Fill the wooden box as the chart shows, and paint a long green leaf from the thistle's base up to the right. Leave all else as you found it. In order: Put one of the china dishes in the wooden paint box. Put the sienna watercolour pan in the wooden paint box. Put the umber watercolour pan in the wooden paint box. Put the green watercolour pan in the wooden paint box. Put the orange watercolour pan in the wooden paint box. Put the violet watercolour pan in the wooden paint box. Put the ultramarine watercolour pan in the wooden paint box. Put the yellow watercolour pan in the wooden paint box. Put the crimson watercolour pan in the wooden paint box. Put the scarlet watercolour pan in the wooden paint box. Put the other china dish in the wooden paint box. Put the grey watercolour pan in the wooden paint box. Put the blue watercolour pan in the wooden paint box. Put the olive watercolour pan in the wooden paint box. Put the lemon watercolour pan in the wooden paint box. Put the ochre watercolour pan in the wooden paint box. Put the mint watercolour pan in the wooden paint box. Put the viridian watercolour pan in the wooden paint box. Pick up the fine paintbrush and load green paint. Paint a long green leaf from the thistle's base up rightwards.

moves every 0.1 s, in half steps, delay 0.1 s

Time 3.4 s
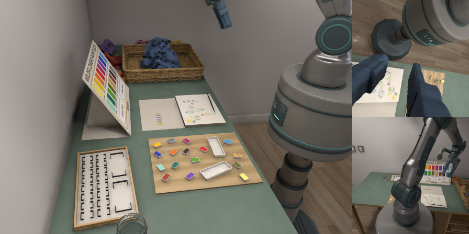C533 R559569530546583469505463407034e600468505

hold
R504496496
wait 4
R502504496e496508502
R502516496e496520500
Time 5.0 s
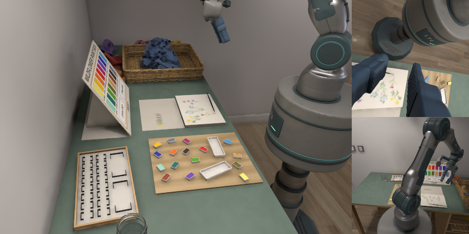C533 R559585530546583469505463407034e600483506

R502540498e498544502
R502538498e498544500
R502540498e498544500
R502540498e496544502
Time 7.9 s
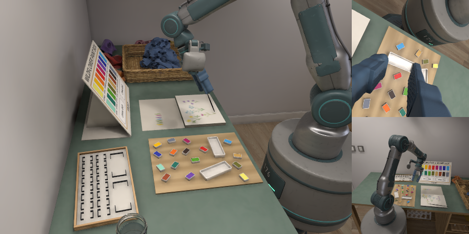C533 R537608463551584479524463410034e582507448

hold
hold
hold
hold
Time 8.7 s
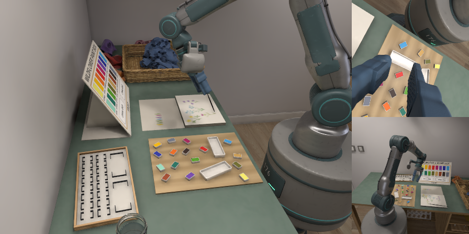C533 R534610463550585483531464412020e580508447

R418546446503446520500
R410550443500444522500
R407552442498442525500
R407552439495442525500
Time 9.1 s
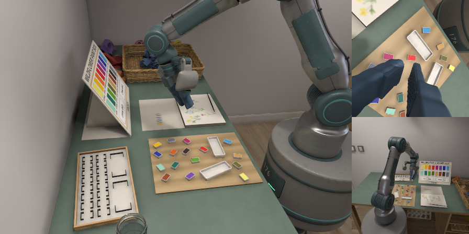C533 R517620452542591501565471430012e571512439

R406550437494442525500
R405550439491442524500
R405550438488442523500
R404550437486442522500
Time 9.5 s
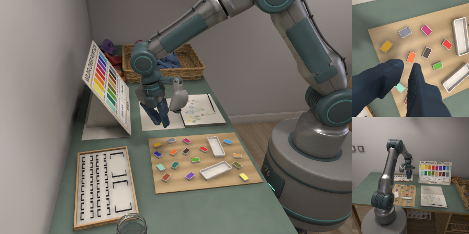C533 R496631439523597511592482466012e563519431

R405550435484444522500
R409550437483446519500
R422556445485454517500
R440560459487464513500
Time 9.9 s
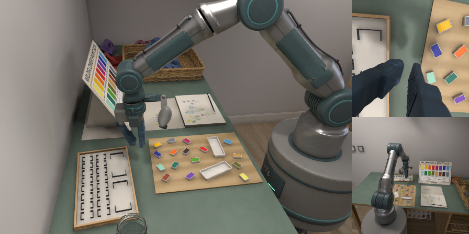C533 R476643426507600506599493508012e553528426

R465556477491480509500
R486544491495492505500
R498524500
hold
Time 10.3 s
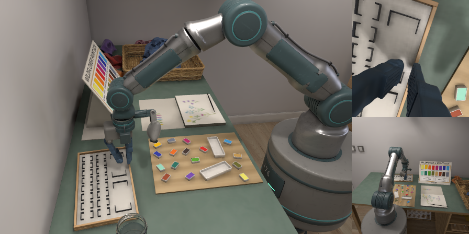C533 R467655420501600501597499526012e546537425

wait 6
R502498501
hold
hold
R495504503
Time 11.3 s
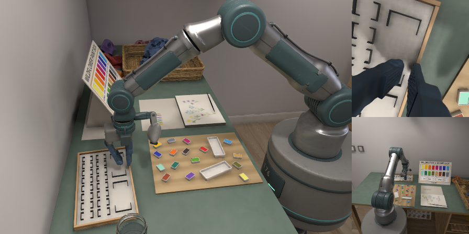C533 R467656420500600500597500526012e546537425

R491512504
R493518502
R498516499
R502510501
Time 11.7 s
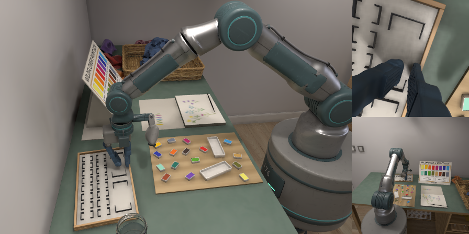C533 R465659421500600500597500526012e544540425

R504510501
R514510502500502500500
R526510505500504500500
R539510508501506498500
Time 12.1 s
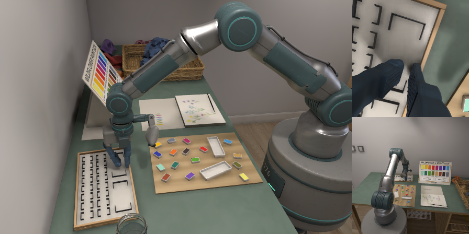C533 R465659421499600500597501525012e544539425

R543510509501508498500
R543510511500508498500
R545508510500508498500
R533500509500506498500
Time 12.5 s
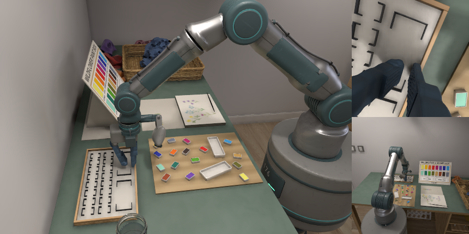C533 R472659422499600500598501520012e548535426

R517488507500504498500
R507470503
R504458501
R502470498
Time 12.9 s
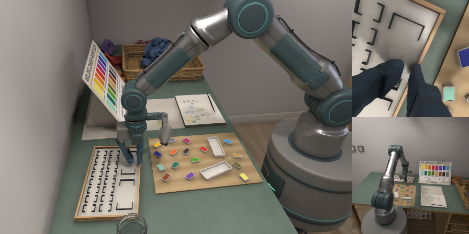C533 R476656423500600500599500517012e550531427

hold
hold
R502498500
R503496496
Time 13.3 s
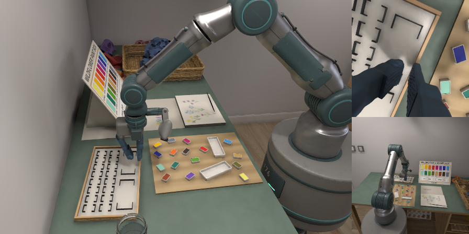C533 R476653423500600500599500517012e552530427

R504498478500502500500
R504498454500504500500
R502500427500506500500
R502500409498508500500
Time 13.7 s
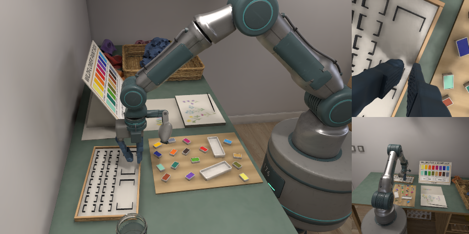C533 R476653418500600500599500516012e552530424

R505502400498508500500
R506504404500508500500
R504514424500506500500
R503526450498504500500
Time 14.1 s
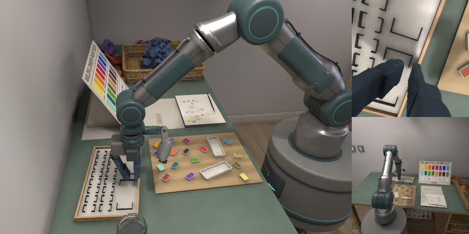C533 R476654398500600501600500510012e551532414

R502530478
R500522494
R502512500
R504510500
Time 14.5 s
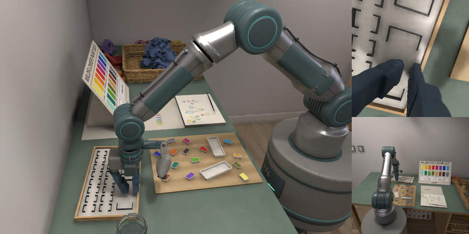C533 R476659391500600500600500508012e549536410

R512510503500498500500
R524510504500494500500
R534510507500488500500
R533508507500486500500
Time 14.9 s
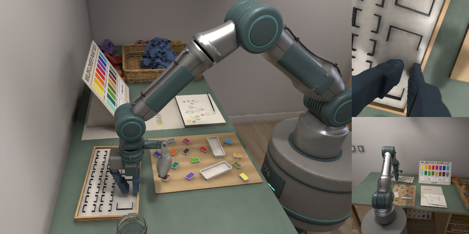C533 R477659391500600500600500510012e550535410

R525498507500490498500
R517484505
R508468503500498498500
R502460502
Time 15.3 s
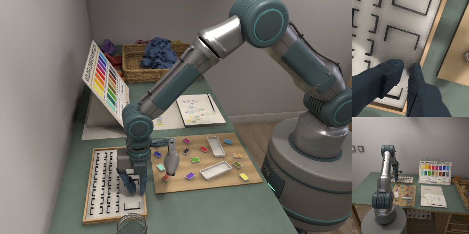C533 R481658392500600500599500516012e553532411

R502474502
hold
hold
R508478503500502500535
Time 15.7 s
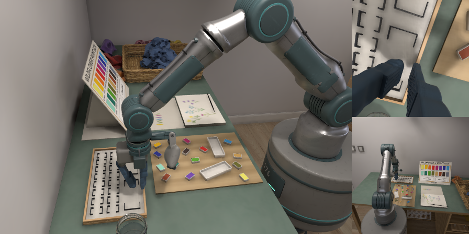C533 R481653392500600500599500517012e554529411

R521462508500510500500
R554468519501528496500
R587488530501546492500
R610498537499558488500
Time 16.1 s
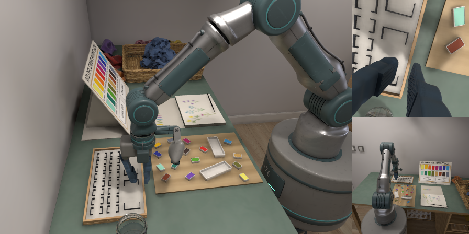C533 R487648394501600500600499507031e559524413

R620500541497564488500
R623500542496568489500
R625498543494568487500
R624498541494566487500
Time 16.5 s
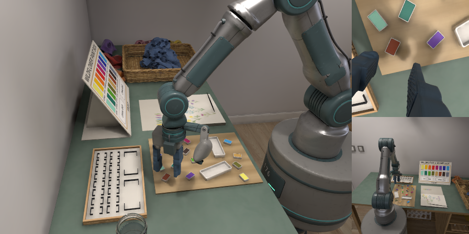C533 R511648402508600496592491462047e570514418

R622500539492564488500
R613500536492560491500
R596502533494552492500
R565514522496534495500
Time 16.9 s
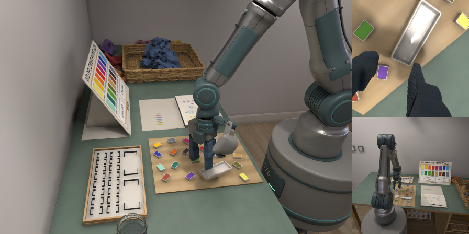C533 R537648410510598486563482424047e583505426

R533524511497518496500
R512518503
R504506502
hold
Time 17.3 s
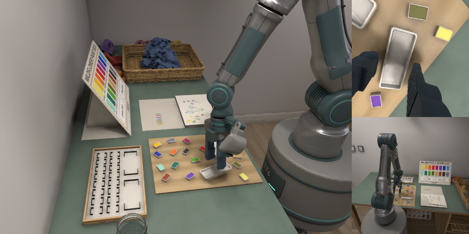C533 R546652413510598482548479415047e584505428

hold
R504512495
R507524494
R506526496
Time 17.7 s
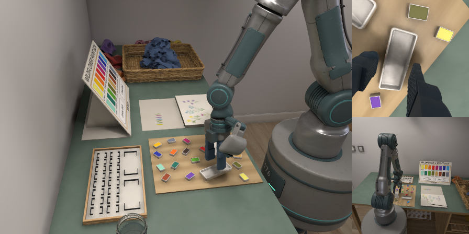C533 R546653413510598482549479415047e583505428

R503520499
R502516501
R502512501
R502506501
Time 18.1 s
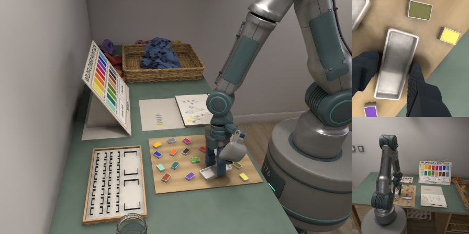C533 R546659412511598482549479415047e578508427

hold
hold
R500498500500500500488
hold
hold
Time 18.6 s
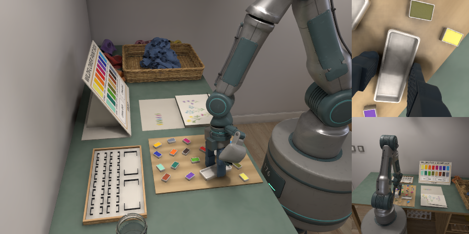C533 R546660412511598482549479415047e577509427

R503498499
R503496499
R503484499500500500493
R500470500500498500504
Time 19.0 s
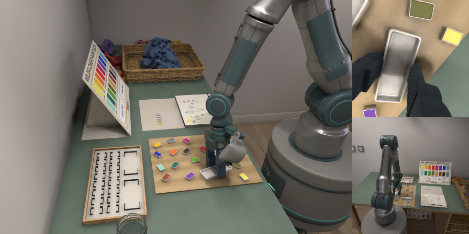C533 R546660412511598482549479415041e577509427

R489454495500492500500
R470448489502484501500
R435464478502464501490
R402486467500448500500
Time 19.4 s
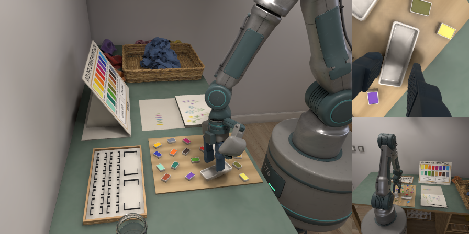C533 R543651411511598483554480418042e583505427

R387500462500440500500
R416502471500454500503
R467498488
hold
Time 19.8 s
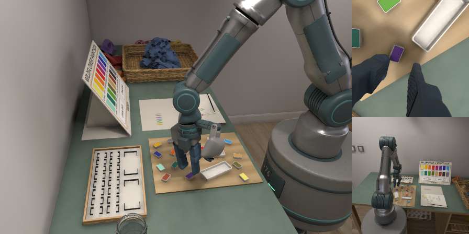C533 R522650405517598489580479444032e571513422

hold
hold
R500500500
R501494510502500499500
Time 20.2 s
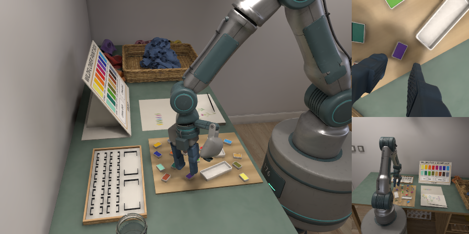C533 R522650405517598489581480445035e571513422

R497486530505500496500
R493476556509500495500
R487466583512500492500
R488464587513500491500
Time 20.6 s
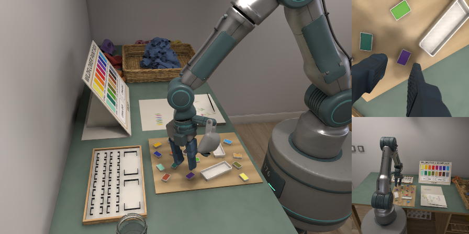C533 R521647411519598492581480444035e571512424

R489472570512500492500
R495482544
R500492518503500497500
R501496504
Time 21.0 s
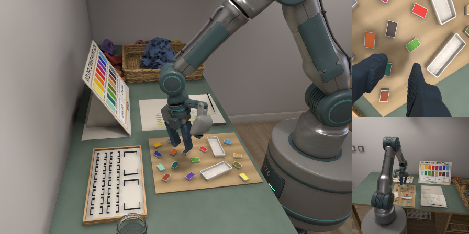C533 R518642426524597499579479443035e571512429

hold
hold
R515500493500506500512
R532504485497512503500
